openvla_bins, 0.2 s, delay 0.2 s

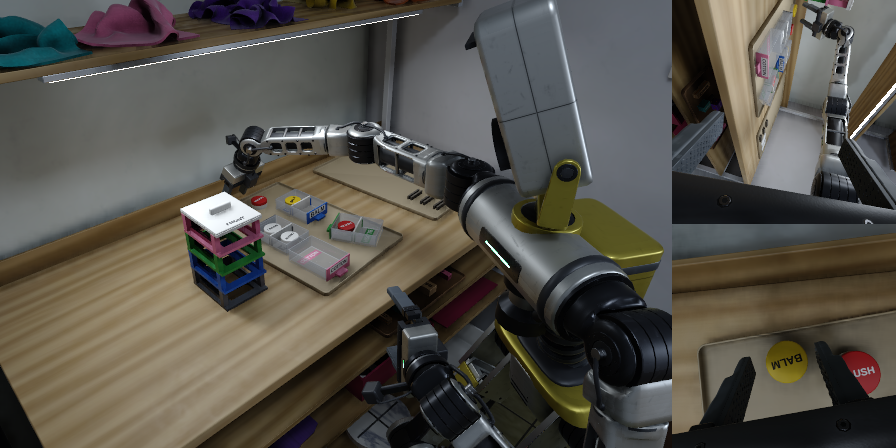R -287 -84 1399, -38 59 71, 61 -42 68, 58. L 100 170 848, -24 -36 90, -3 -92 -38, 110. Base. Camera 738, 1 -85 -53

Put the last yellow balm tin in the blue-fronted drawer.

128 135 133 128 128 128 134 128 128 128 128 128 128 255 128 128 128
